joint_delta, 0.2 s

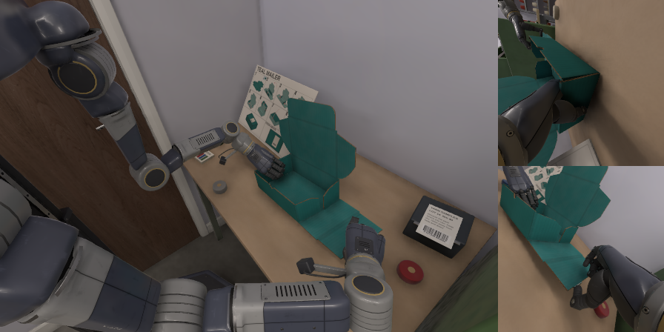R joints 3 25 10 62 54 -69 -81, 580 -119 91, 22 31 -92, 53 76 38, 28, tips 16 17 107, 16 76 108, 6 44 74, -10 40 66, -21 39 60. L joints 1 7 28 77 47 -66 -138, 504 267 24, 64 16 -75, -19 98 5, 4, tips 16 -49 123, 20 -70 124, 4 -67 124, -13 -64 120, -27 -68 109. Torso joints 675. Base. Camera 330 -366 649, 9 74 -66, 97 -22 -12

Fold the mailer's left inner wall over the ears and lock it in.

R500500500499500500500501t500500500i500500500m500500500r500500500l501500500 L518516505485488471455496t496480490i500514497m501507497r500500500l500500500 B500500500
